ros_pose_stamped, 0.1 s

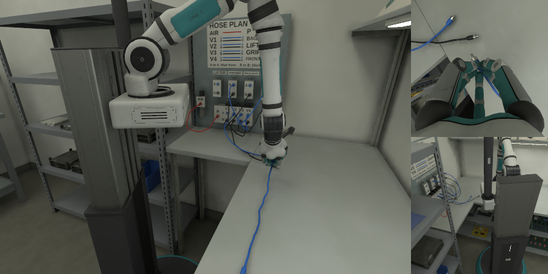R 505 110 86, 22 48 -85, -35 -78 -53, 12, tips 0 -13 147, 12 -4 147, 9 11 147, -9 11 147, -12 -4 147. Base. Camera 224 -713 530, 1 93 -37, 100 -2 -2
pose: {position: {x: 0.5049, y: 0.1095, z: 0.0858}, orientation: {x: -0.940, y: 0.201, z: -0.059, w: 0.268}}
gripper: {position: 0.0120}
thumb: {thumb_x: 0.0000, thumb_y: -0.0134, thumb_z: 0.1466}
index: {index_x: 0.0122, index_y: -0.0043, index_z: 0.1470}
middle: {middle_x: 0.0092, middle_y: 0.0111, middle_z: 0.1473}
ring: {ring_x: -0.0088, ring_y: 0.0112, ring_z: 0.1475}
little: {little_x: -0.0123, little_y: -0.0039, little_z: 0.1465}
base: {forward: 0.0000, left: 0.0000, turn_left: 0.000}

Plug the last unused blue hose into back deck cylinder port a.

pose: {position: {x: 0.5046, y: 0.1092, z: 0.0873}, orientation: {x: -0.941, y: 0.201, z: -0.058, w: 0.268}}
gripper: {position: 0.0000}
thumb: {thumb_x: 0.0000, thumb_y: -0.0124, thumb_z: 0.1466}
index: {index_x: 0.0116, index_y: -0.0042, index_z: 0.1468}
middle: {middle_x: 0.0046, middle_y: 0.0102, middle_z: 0.1455}
ring: {ring_x: -0.0049, ring_y: 0.0099, ring_z: 0.1460}
little: {little_x: -0.0123, little_y: -0.0032, little_z: 0.1467}
base: {forward: 0.0000, left: 0.0001, turn_left: 0.000}
